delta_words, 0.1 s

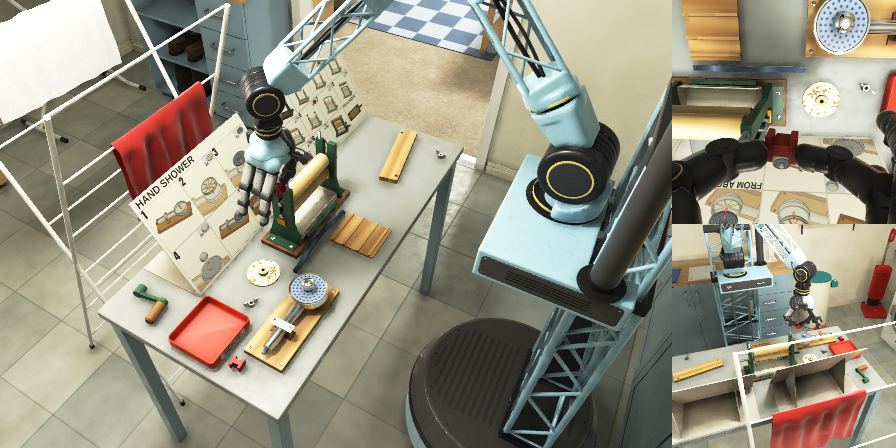R -143 902 975, 3 100 5, -54 6 -84, 22, tips 0 -26 158, 30 95 176, 0 19 159, -30 97 176. Camera 1160, 0 73 69, 100 0 0

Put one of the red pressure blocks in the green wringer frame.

R left 1 up 10 away 40 tipaway 1 ccw 2 tipright 1 close 15t500504498i500500500m500495498r500500500
